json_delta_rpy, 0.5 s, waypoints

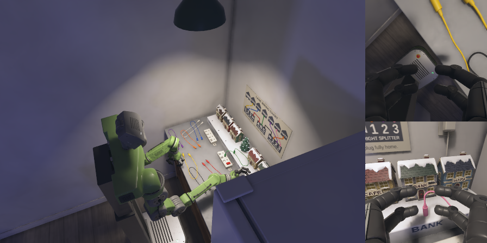R 720 -162 131, 97 -22 -14, -22 -97 -2, 26, tips 18 -21 131, 18 21 130, -18 21 131, -18 -21 130. L 301 189 51, 0 0 -100, 77 -64 0, 25, tips 19 21 131, 18 -21 131, -18 -21 131, -18 21 131. Base. Camera 80 -814 1532, 20 67 -71, 93 -35 -7

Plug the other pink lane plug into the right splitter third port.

{"right": {"position": {"x": -54.5, "y": -14.6, "z": 36.9}, "rotation": {"roll": 5.0, "pitch": 22.5, "yaw": -21.7}, "thumb": {"thumb_x": 0.0, "thumb_y": 0.2, "thumb_z": 0.0}, "index": {"index_x": 0.0, "index_y": 0.0, "index_z": 0.1}, "middle": {"middle_x": 0.0, "middle_y": 0.4, "middle_z": 0.1}, "ring": {"ring_x": 0.0, "ring_y": 0.0, "ring_z": 0.1}}, "left": {"position": {"x": 0.7, "y": 0.1, "z": -0.3}, "index": {"index_x": 0.0, "index_y": -0.2, "index_z": 0.1}, "middle": {"middle_x": 0.0, "middle_y": -0.8, "middle_z": 0.0}, "ring": {"ring_x": 0.0, "ring_y": 0.6, "ring_z": 0.0}}, "base": {"forward": 0.0, "left": -0.1, "turn_left": 0.0}}
